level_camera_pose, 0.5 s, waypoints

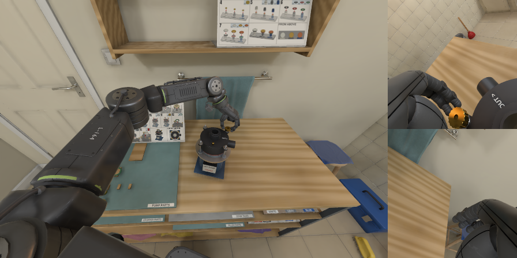R 477 230 146, 0 100 0, 31 0 95, 81, tips 13 -10 103, 18 89 104, 3 90 105, -11 90 102, -24 88 86. L 151 386 434, -2 100 1, -97 -2 23, 25, tips 13 -20 104, 20 -59 106, 5 -58 105, -8 -34 52, -18 -33 47. Base. Head 18 42. Camera 612, 0 67 74, 100 0 0
R619557286500600500531500595081t500500500i500500500m500500500r500500500l500500500 L538596359498600501403498523025t500500500i500500500m500500500r500500500l500500500 B500500500 E500500

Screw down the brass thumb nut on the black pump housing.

L538596358499600500442499419026m501499500r500500503l500500503
